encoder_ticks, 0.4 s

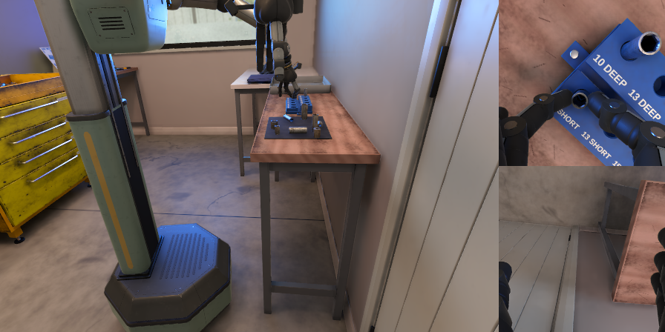R joints 137 56 -133 124 -75 19 61, 436 -313 1063, 0 0 -100, 0 100 0, 126, tips 0 -75 145, 23 74 147, 0 74 147, -23 74 147. L joints 92 49 -122 78 -51 -12 -120, 638 448 845, 29 21 -93, 50 -87 -4, 11, tips 0 14 144, 23 -84 143, 0 -15 147, -23 -78 145. Torso joints 771. Base. Camera 354 -914 1128, 3 90 -44, 100 -5 -5
3609,2685,537,3457,1193,2268,2740,126,0,-75,145,23,74,147,0,74,147,-23,74,147,3093,2602,655,2938,1464,1908,684,11,0,14,144,23,-84,143,0,-15,147,-23,-78,145,771,0,0,2048

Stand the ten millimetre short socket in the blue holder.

3611,2686,537,3459,1192,2268,2741,126,0,-75,145,23,74,147,0,74,147,-23,74,147,3113,2610,660,2959,1439,1907,691,24,0,24,144,23,-93,138,0,-21,146,-23,-89,139,771,0,0,2048
